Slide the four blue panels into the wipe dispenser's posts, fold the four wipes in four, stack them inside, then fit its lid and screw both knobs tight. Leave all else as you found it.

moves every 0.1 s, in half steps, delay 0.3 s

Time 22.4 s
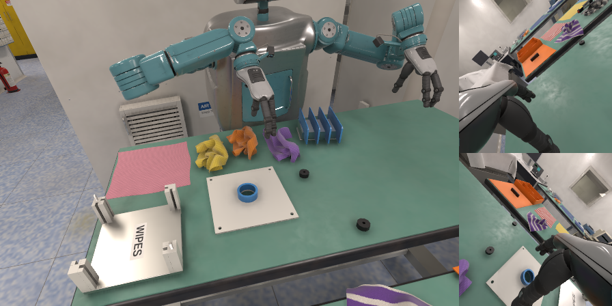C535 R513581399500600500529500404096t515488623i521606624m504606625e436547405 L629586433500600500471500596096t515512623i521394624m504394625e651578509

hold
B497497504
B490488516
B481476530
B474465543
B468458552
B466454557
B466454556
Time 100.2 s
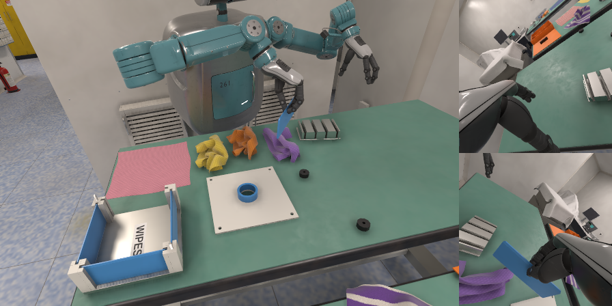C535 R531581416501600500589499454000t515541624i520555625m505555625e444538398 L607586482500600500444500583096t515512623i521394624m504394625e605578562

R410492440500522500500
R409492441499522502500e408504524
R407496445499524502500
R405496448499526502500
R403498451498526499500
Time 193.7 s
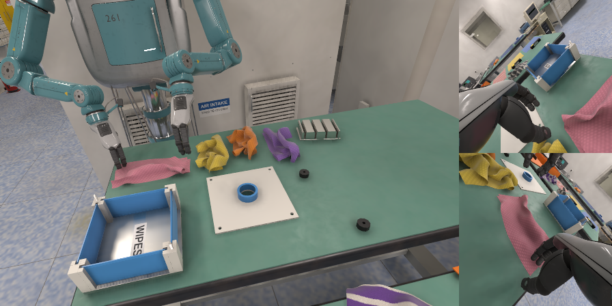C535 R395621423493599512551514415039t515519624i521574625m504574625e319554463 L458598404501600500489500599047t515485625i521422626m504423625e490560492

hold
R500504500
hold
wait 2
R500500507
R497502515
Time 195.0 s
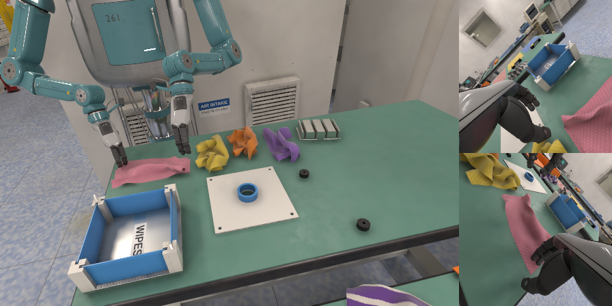C535 R395621427493599512551514415039t515519624i521574625m504574625e318555466 L458598404501600500489500599047t515485625i521422626m504423625e490560492

R495502526
R495502526m501501500
R495502523
R495500523
R495500518
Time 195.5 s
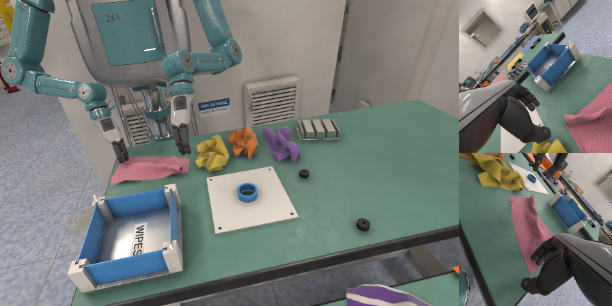C535 R394622433493599511551513415040t515519624i521574625m504574625e315555469 L458598404501600500489500599047t515485625i521422626m504423625e490560492

hold
R501502503m499500500
Ri500501501
hold
Lt500497500i500503500m500502500
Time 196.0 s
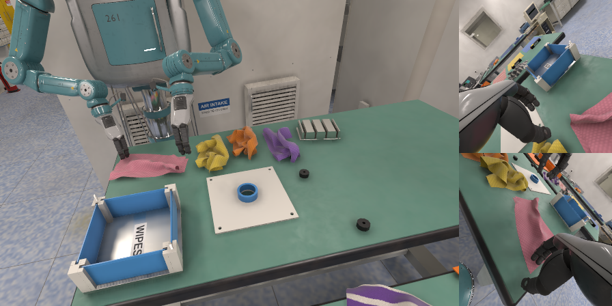C535 R392621438493599511551514415040t515519624i521574625m505575625e314556472 L458598404501600500489500599047t515485625i521422626m504423625e490560492

Ri501501500 L497504505502502501500t500496500i500502500m500501500
L495506511502504501500t501491498i500505499m500503499
L491512521503508499500t500498500i500502500m500501500
L486516529504510500500m500502500
L482520536507512500500
Ri500502500 L479522544507514500500t500501500
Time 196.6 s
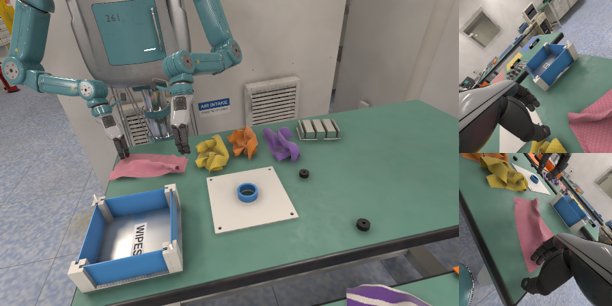C535 R393621438493599511551513415040t515519624i521574626m504575625e314556472 L458598405500600501490500600041t515480625i521425625m504424625e490561492

L478524545507514500500
L478526545509514501500
L478526545509514501500
L478526545509514501500
L481524540507514500500
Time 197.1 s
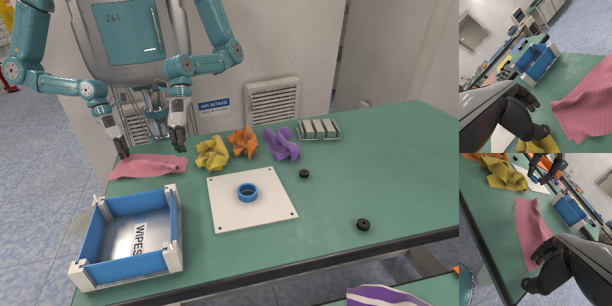C535 R393621438493599511551513415040t515519624i521574625m504575625e314556472 L453603415501600506501494600040t515481625i521426626m504426625e492562498

L483526534507512500500e508498513
L488524526504508500500
L492524516503506499500
L496524509
L498524503
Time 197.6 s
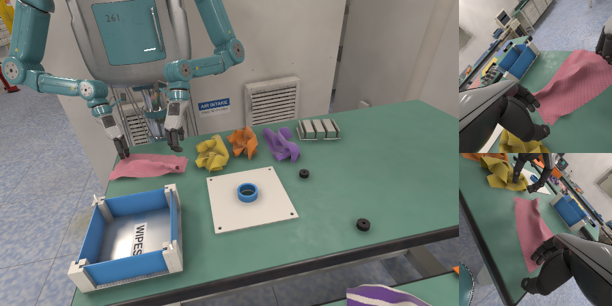C535 R393621438493599511551513415040t515519624i521574625m504575625e314556472 L448610426502599513514487598040t515481624i521426626m504426625e493562503

L500522500
Ri500501500 L500522500
L500520500
L498518499
L499514497
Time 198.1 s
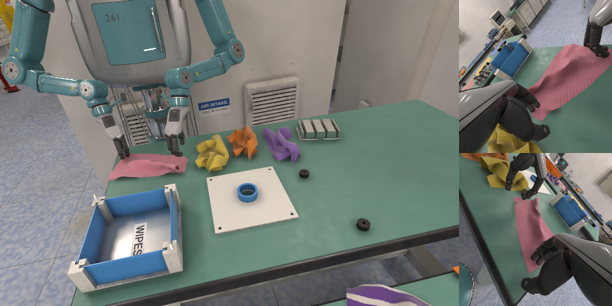C535 R393621438493599511551513415040t515519624i521574625m504575625e314555472 L447616429503599514516486598040t515481624i521426626m504426625e493562505

L501508498
hold
Ri499501501 L500502500
hold
hold
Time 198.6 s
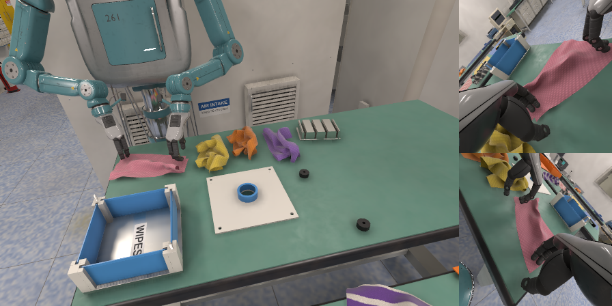C535 R393622438493599511551513415040t515519624i521574625m504575625e314555472 L446621429503599514516486598040t515481624i521426626m504426625e492563505

hold
R498502499i500502500
Ri501502500
L500502500
hold
L502504501
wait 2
Li500499500
Ri500501500
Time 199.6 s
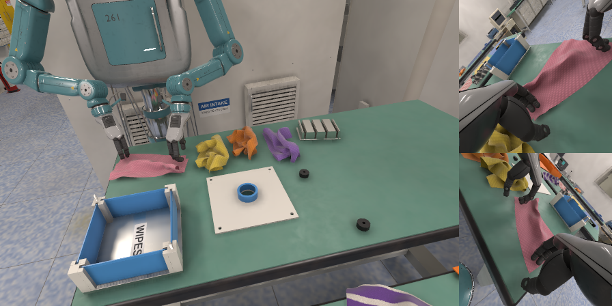C535 R392621438493599511551513415040t515519624i521574626m504575625e314555472 L446621429502599514516486598039t515481624i521426625m504426625e492563505

Li501499500
hold
L500502504
L497502515i500499500
R500502500 L497502527i500499500
L497500534
L497500534
L497500531
L497500531
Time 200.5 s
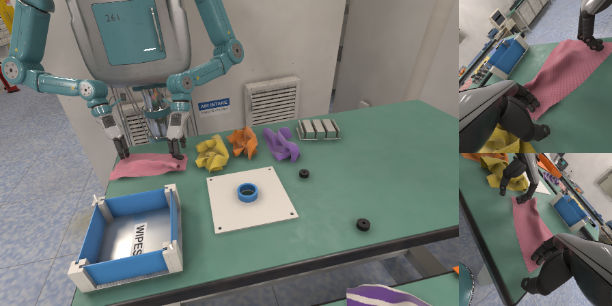C535 R393621438493599511551513415040t515519624i521574625m504575625e314555472 L446621432503599514516486598040t515481624i521425625m504426625e492563507

R499504502 L495500533
R500502504 L497500531i500501500
R499502513 L497502531
R496502521 L497500531
R495502526 L495500533
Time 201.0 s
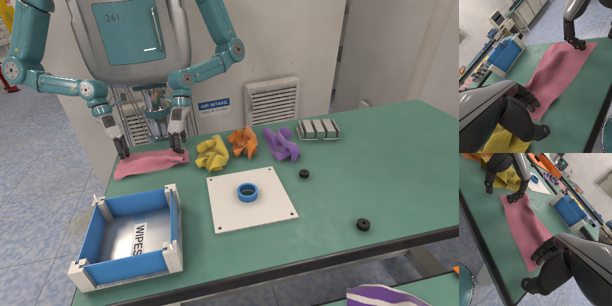C535 R393621438493599511551513415040t515519624i521574625m504575625e314555472 L445621441503599514516486598040t515481624i521425625m504426625e494563514

R496500524 L495500533
R496500524 L497500531
R496500524 L497502531
R496500524i500499499 L495504533
R496502524 L495504533
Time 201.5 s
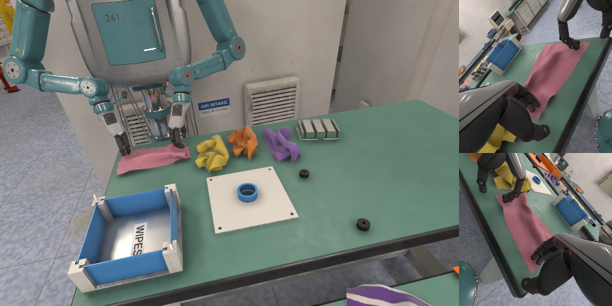C535 R392621443493599511551513415040t515519624i521575626m504575625e313556475 L444621449502599514516486598040t515481624i521426625m504426625e495562521

R496502524i500499500 L497502534
R498502522 L497502534
R498504525 L497500531
R495504526 L497500531i499499500
R495504526 L497500531
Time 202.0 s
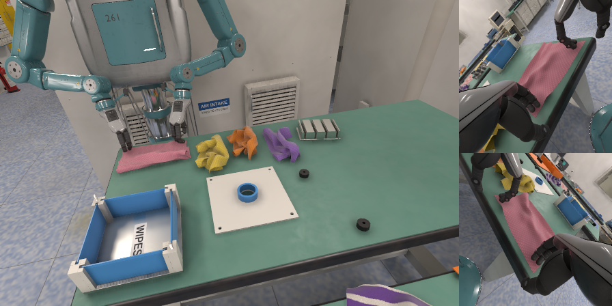C535 R391621450493599511551514415040t515519624i521574625m504575625e311556479 L443621458502599514516486598040t515481624i521426625m504426625e495561528

R496502521 L498500529
R499502513 L498498518
R498502506i500501500 Li501500500
hold
hold
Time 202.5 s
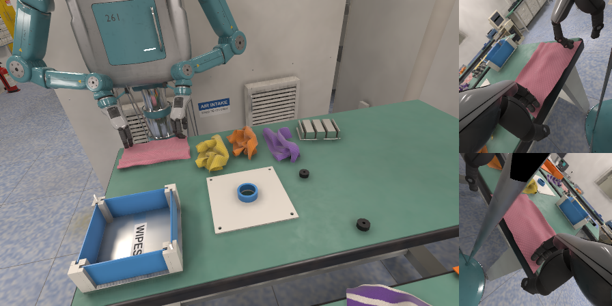C535 R390621455493599511551513415040t515519624i521574625m504575625e310556483 L443621466502599514516486598040t515481624i520425625m504426625e496559535

hold
R501494498502502501500 L500496496
R502488494 L499490490
R505488484 L501490484
R504494479 L502494478
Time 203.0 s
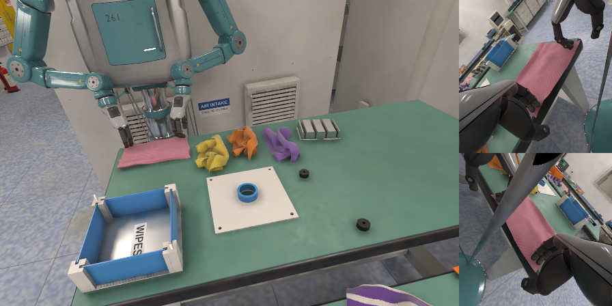C535 R390621456493599512551514415040t515519624i521575625m504575625e310556483 L442621466503599514516486598040t515481624i521425625m504426625e496559535

R504500476 L505502477
R503506481 L505508482
R502510489 L501510491
R499510497 L499510497499500502500
R500508500 L500508500
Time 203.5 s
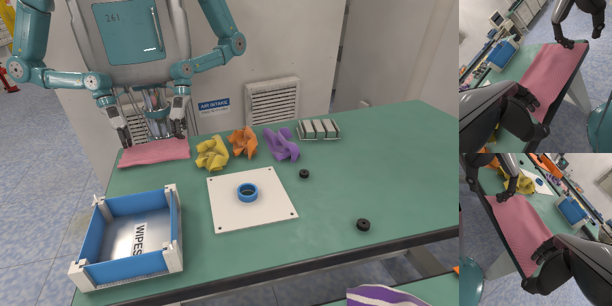C535 R391620452493599512550514415040t515519624i521575625m504575625e311556481 L443620461503599514516486598040t515481624i521425625m504426625e496560532

hold
R500504500
Lm500499500
Li499500500
Ri500500501
Rm501500501
Li500500501
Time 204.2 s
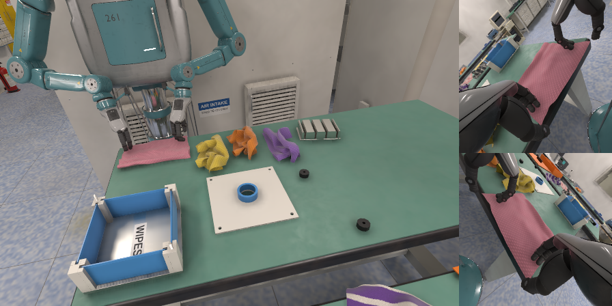C535 R391622451493599512551514415039t515519624i521574625m504574625e311556481 L443621461502599513516487598040t515481624i521426625m504426625e496560531

Ri501501500 L500504500
hold
Ri501502500m499500500 L502502501
R498502506m499501500 L500502507
R497502512i500502500 L498502511
R497502515 L497502512i500499500
R496502517 L497502515
R497502515 L497502515
R496502514 L497502515i501500499
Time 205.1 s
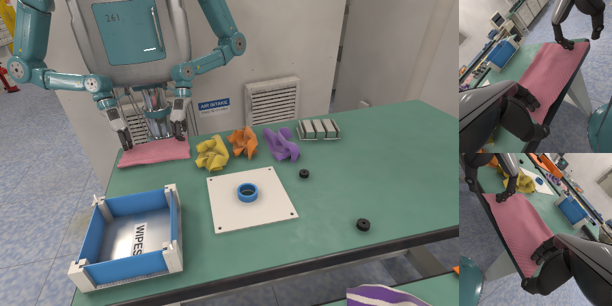C535 R391621451493599512551514415040t515519624i522575625m504574625e311556481 L443621461502599513516487598040t515481624i521426626m504425625e496560532

R497502512 L497502512
R497502512i500499500 L498502511
L498500506
Ri499499500m501500500
Li499500500
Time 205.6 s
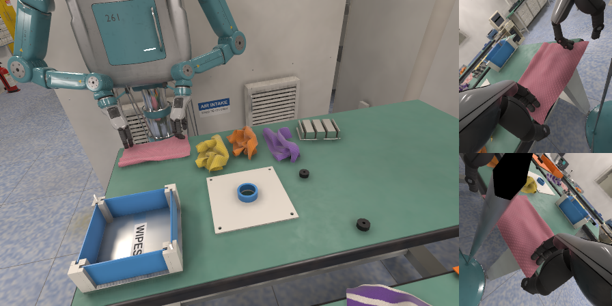C535 R390621455493599512551514415040t515519624i521575625m504575625e310556483 L442621465502599513516487598040t515481624i521426625m504425625e496559535

hold
Lm500500501
Rt500495500i500505500m500506500 Lt500506500i500495501m500494501
R499500502498498496500t500492500i500509500m500510500 L499498502497504501500t500508500i500493500m500491500
R501498503494498494500i501510500m500510500 L498496503492508502500m500490500
R500494504488496492500i501508500m499508500 L498494506486512503500i500496500m500492500
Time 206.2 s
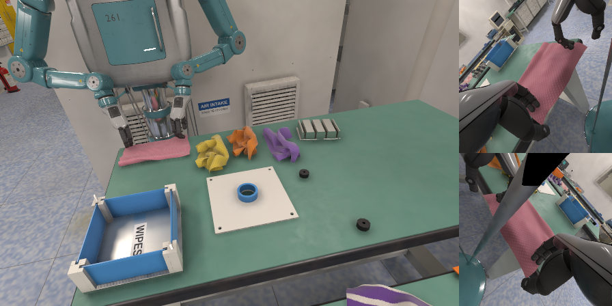C535 R390621456493599512551514415040t515519624i521574625m505574625e310556484 L442621466502599513516486598040t515481624i521426625m504425625e496559535

R501492506485494490500i500502500m499503500 L498492506485514505500m500499500
R500490507483494489500i500498500m500498500 L497492508482518505500m500502500
R498492506483494489500 L499492509480518506500
R498494506482494488500m500497500 L499494509480514506500m500502500
R497498505482496488500 L501496506478510508500
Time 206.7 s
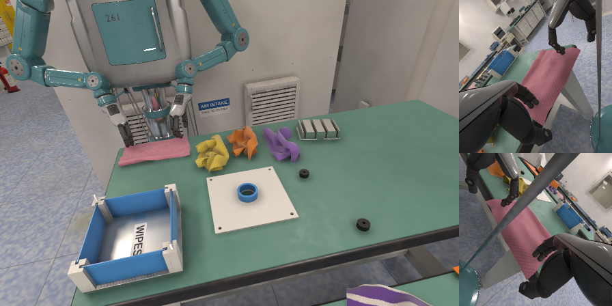C535 R390620457499600503554503416058t515512624i521585625m504586625e307555486 L442620466500600503526497597057t515488624i521418625m504415626e499557538

R497502505480498487500 L501502506476506508500
R497506505478500486500 L501504506476502508500
R497508505478500483500 L501504506475500510500
R497510505478500483500e498496532 L501504506475500510500
R497510505476500485500 L501506506475500510500
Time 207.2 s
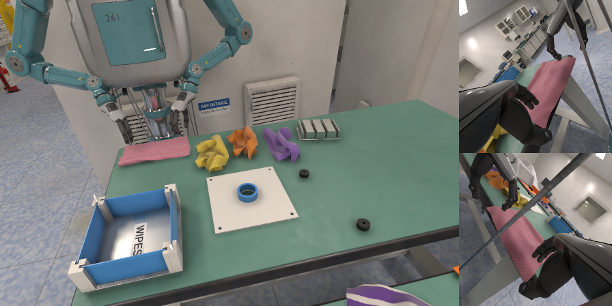C535 R390619457510598486556483419056t515511624i521582625m504582625e303552493 L441619468494598483535518592056t515489624i521418625m504418626e503552544

R496510507478500486500 L502506504475500510500
R496510507478500486500 L501506506475500510500
R496510502476500485500 L502510508476500508500
R497512501478502483500 L502512508476500508500
R500512500478500483500 L501510503475500510500
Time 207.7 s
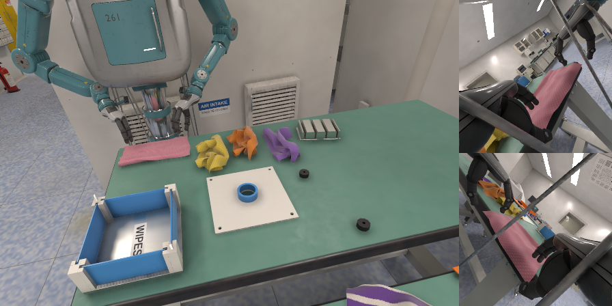C535 R390621458524591467552459425056t515511624i521582625m504582625e303551502 L442620468485591461532542585056t515489624i521418625m504418626e489549560

R503514499478500486500 L501510498475500510500
R502516497478500486500 L502510494475500510500e471520474
R503516495479500484500 L500510493475500510500e494522472
R504512493481500485500 L500510488478500508500e503524469
R507510490485500490500 L500508486482500505500e507520471
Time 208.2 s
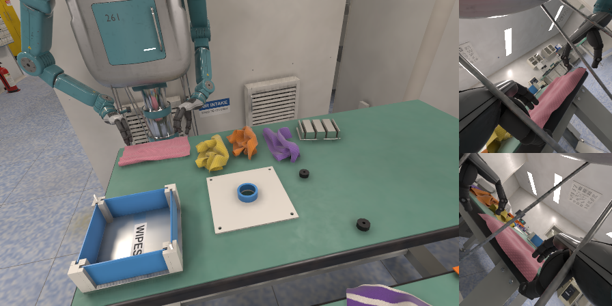C535 R390624458535578449545438436056t515511624i521582625m504582625e307554502 L442622468477578442528562573056t515489624i521418625m504418626e461550564

R508506484490500493500 L499504483488500504500e508518477
R509500479493500496500 L499500480493500503500e510514480
R508496481497500498500 L500496478496500502500e511510486
R507490485498500499500 L499494483497500501500e513506492
R505486489498500499500 L499490487497500501500e511502498
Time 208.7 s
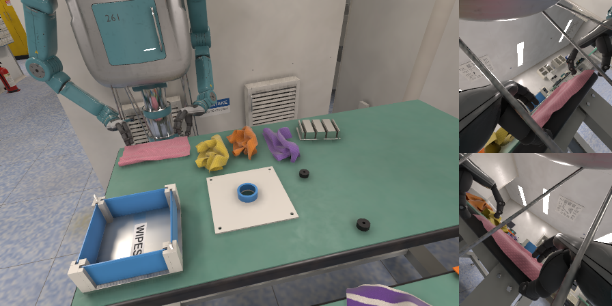C535 R392626454543566439538425446056t515511624i521582625m504582625e314559499 L441623464473566430524575562056t515489624i521418625m504418626e461555557

R502480494 L500486496e511498505
R499476497 L501486498e512494510
R500476500 L500484500e514494511
R501478498 L500486500e513496509
R500486500 L500490500e513496506
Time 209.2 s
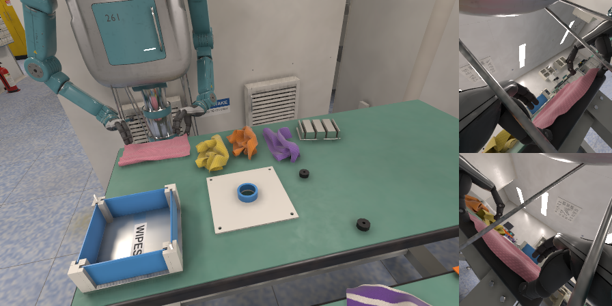C535 R393623451544565438537424447056t515511624i521582625m504582625e314559498 L441621461473565429523576560056t515489624i521418625m504418626e464556555

R500492500 Le511498502
R500496500 L500498500
hold
hold
hold
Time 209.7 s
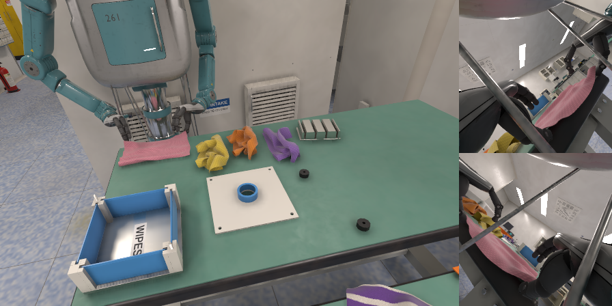C535 R393619451544565438537424447056t515511624i521582625m504582625e310557498 L441618461473565429523576560056t515489624i521418625m504418626e468555557

R499500502t500501500i500499500m500499500 Lt500499500i500501500m500501500
R498500503498502499500t500505500i500495500m500495500 L501502503t500495500i500505500m500505500
R498502503 L502504504
R501504503t500505500i500495500m500495500 L502504504t500495500i500505500m500505500
R499504502t500504500i500495500m500495500 L501504503t500496500i500505500m500506500
R498504503t500504500i500495500m500495500 L501504503t500496500i500505500m500505500
Rt500504500i500495500m500495500 L502502504t500496500i500505500m500506500
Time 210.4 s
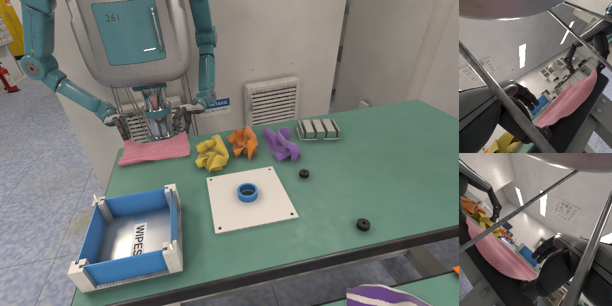C535 R393619452544564437536423447049t515515624i521578625m504579625e311557499 L442619461473565429523576560049t515485624i521421625m504422626e468555557

R498502503t500504500i500495500m500495500 L502502504t500496500i500505500m500506500
R498504503t500504500i500495500m500495500 L502504504t500496500i500505500m500506500
R496504502t500504500i500495500m500495500 Lt500496500i500505500m500506500
R499504502t500504500i500495500m500495500 L502504501t500495500i500505500m500506500
R499504502t500504500i500495500m500495500 L503504502t500495500i500505500m500506500
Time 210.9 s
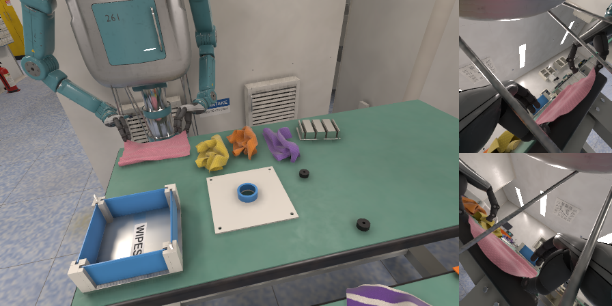C535 R392619452544564437536423447036t515520624i521571625m504571625e311557499 L442619462473564429523576560036t515480625i521429625m504430626e468555557

R498504503t500504500i500495500m500495500 L502504504t500495500i500505500m500506500
Rt500504500i500495500m500495500 Lt500495500i500506500m500506500
R498502503t500505500i500495500m500495500 L501504503t500495500i500506500m500506500
R498504503t500505500i500495500m500495500 L502504504t499495500i500506500m500506500
R498504503t500505500i500495500m500495500 L502504504t499495500i500506500m500506500
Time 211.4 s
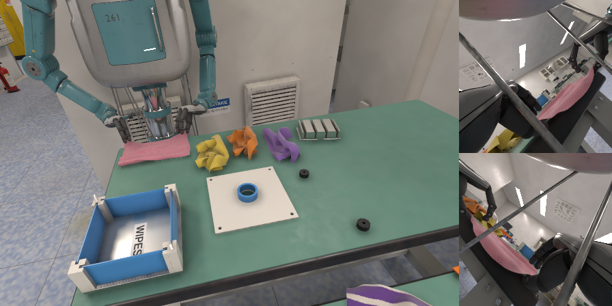C535 R392620453544564437536423447023t515526624i521564625m504564625e311558499 L443620463473564429523576560021t516473625i521436626m504439626e468555557

R497504501t500505500i500494500m500495500 Lt500494500i500506500m500506500
R497504501t500505500i500494500m500495500 L502502501t500494500i500506500m500506500
R497502501t500505500i500494500m500495500 L502502501t500494499i500506499m500506499
R499502502t499505500i500494499m500495500 Lt500494499i500507498
Rt499505500i500494499m500495500 L502502501t500494499
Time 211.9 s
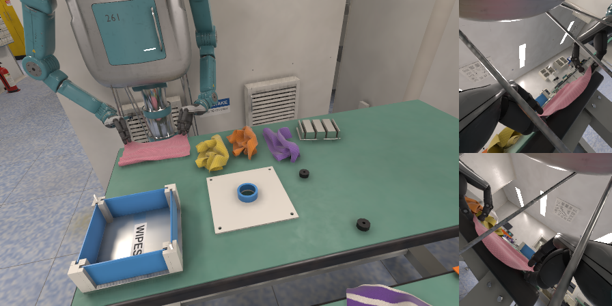C535 R391621454544564437536423447008t516533624i521556626m504556625e312558499 L443621464473565429523576560004t515466625i521445626m504448626e468555557

Rt500505500m500495500 Lt500497499i500503499
Rt500507500 L500500500t501490497i499507498m500504498
Rt500506498i499496499m500498499 Lt502484495i499511496m501506497
Rt501513496i499492497m500496498 Lt502482493i498512495m501507496
hold
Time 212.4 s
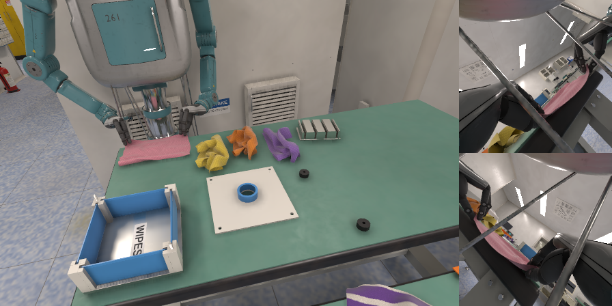C535 R391622454544564437536423447000t515537625i522550626m504549626e312558499 L443622464473564429523576560000t515463625i521449626m504452626e468556557

Li498512495
Rt502513496i498491497m501496498
Rt502514496
hold
Ri499491497
Rt502515495
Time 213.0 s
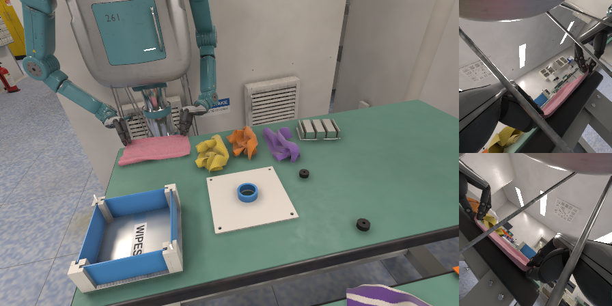C535 R391622454544564437536423447000t514538625i522549625m503547626e312558499 L443622464473565429523576560000t514462624i520450625m505453625e468556557

hold
Ri499490496m500496498
Rt502515495
hold
Rm501495498
Rt502516495
Ri498489496
Rm501495497
hold
Rt503517494
Ri499489496
Rt503518494
Ri499489495
Ri499488495
Rt503518494
Rt503519493m500494497
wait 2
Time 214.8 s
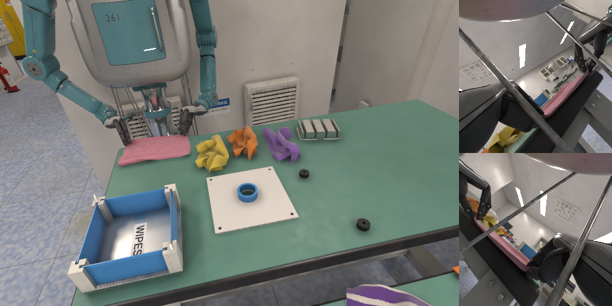C535 R391622454544564437536423447000t514538625i522549625m504547626e312558499 L443622464473565429523576560000t514462624i520450625m505453625e468556557

Rt503519493
Ri496489495
hold
R499496497502498501500t503519493 L501496498502500501500
R500490493505498503500 L502490494504498500500
R501480484507498504500 L503480488508496498500e516490515
